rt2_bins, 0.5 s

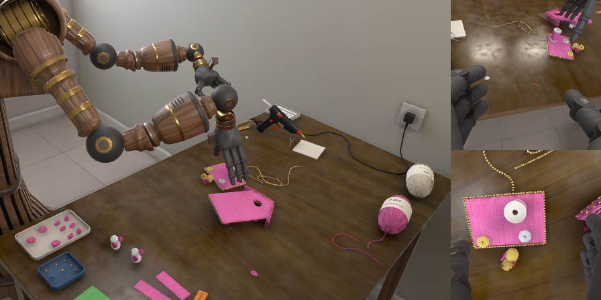R 582 -442 74, 15 2 -99, 9 -100 -1, 126, tips 0 -76 145, 23 74 147, 0 74 147, -23 74 147. L 682 -110 127, 9 -88 -47, -98 -15 9, 90, tips 0 54 145, 23 -53 147, 0 -53 147, -23 -53 147. Camera 69 -1421 814, 39 76 -53, 91 -40 9

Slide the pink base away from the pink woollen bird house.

0 134 150 96 125 157 128 0 128 128 128 128 128 128 128 128 128 128 128 128 128 128 128 128 128 128 72 128 128 128 128 128 128 128 128 128 128 128 128
